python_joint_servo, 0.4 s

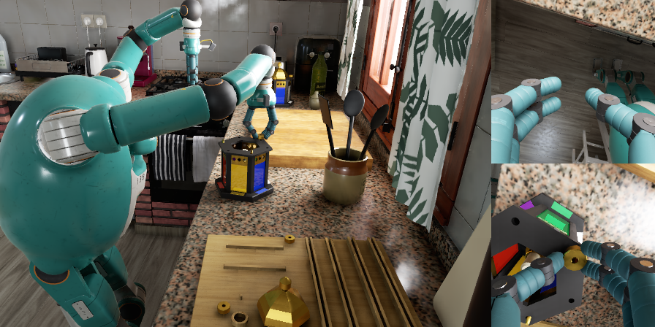R joints 114 17 -67 58 -85 100 -128, 505 90 171, 2 1 -100, 97 24 2, 15, tips 0 -17 145, 12 16 146, -12 15 146. L joints 103 108 -53 118 -56 112 -46, 299 369 281, 0 0 -100, 1 -100 0, 24, tips 0 21 146, 12 -20 146, -12 -20 147. Torso joints 465. Base. Camera 302 -1083 580, 12 91 -40, 99 -12 3
right.servo_j([1.997, 0.300, -1.166, 1.004, -1.482, 1.746, -2.238])
right.gripper.move(0.015)
right.move_thumb(0.000, -0.017, 0.145)
right.move_index(0.012, 0.016, 0.146)
right.move_middle(-0.012, 0.015, 0.146)
left.servo_j([1.801, 1.884, -0.933, 2.060, -0.975, 1.950, -0.801])
left.gripper.move(0.024)
left.move_thumb(0.000, 0.021, 0.146)
left.move_index(0.012, -0.020, 0.146)
left.move_middle(-0.012, -0.020, 0.147)
torso.move(0.465)
base.move(0.000, 0.000, 0.000)

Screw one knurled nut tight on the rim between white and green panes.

right.servo_j([2.015, 0.284, -1.195, 0.966, -1.456, 1.746, -1.403])
right.gripper.move(0.000)
right.move_thumb(0.000, -0.003, 0.139)
right.move_index(0.012, 0.005, 0.142)
right.move_middle(-0.012, 0.004, 0.143)
left.servo_j([1.802, 1.883, -0.933, 2.060, -0.975, 1.951, -0.801])
left.move_middle(-0.012, -0.019, 0.146)
